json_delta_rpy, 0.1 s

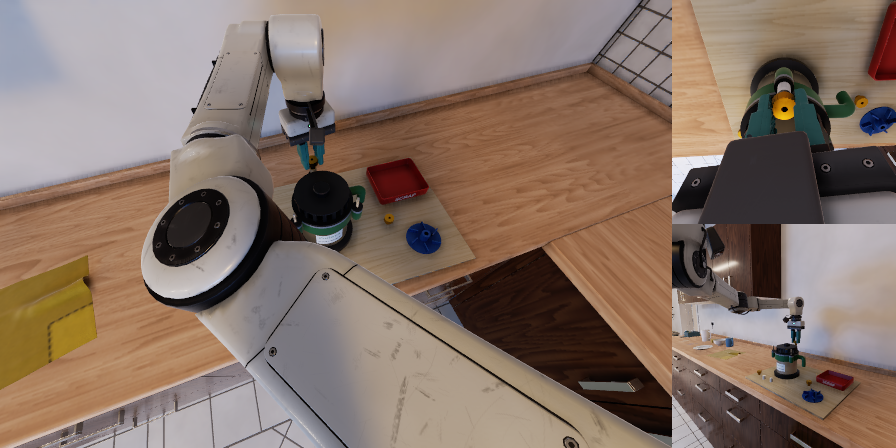R 923 128 197, 0 0 -100, 20 -98 0, 23. Base. Head -14 59. Camera 508 178 601, 50 -13 -86, -25 -97 0

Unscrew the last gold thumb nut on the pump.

{"arm": {"rotation": {"roll": 0.0, "pitch": 0.0, "yaw": 12.6}, "grip": 0.00}}
